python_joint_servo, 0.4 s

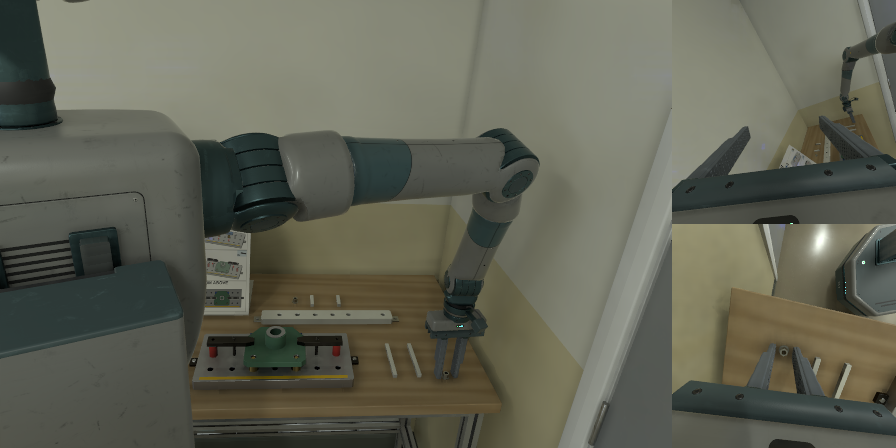R joints 48 94 -117 84 112 -23 -7, 179 -757 17, 0 0 -100, 32 95 0, 31. L joints 50 17 -6 106 101 -82 133, 596 49 616, 4 -100 -7, -94 -1 -35, 128. Torso joints 930. Base. Camera -497 -53 805, 80 -44 -41, -46 -89 6
right.servo_j([0.831, 1.635, -2.033, 1.465, 1.952, -0.400, -0.114])
right.gripper.move(0.031)
left.servo_j([0.865, 0.300, -0.111, 1.849, 1.763, -1.430, 2.327])
left.gripper.move(0.128)
torso.move(0.930)
base.move(0.000, 0.000, 0.000)

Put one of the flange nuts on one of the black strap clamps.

right.servo_j([0.831, 1.634, -2.034, 1.462, 1.957, -0.401, -0.119])
right.gripper.move(0.029)
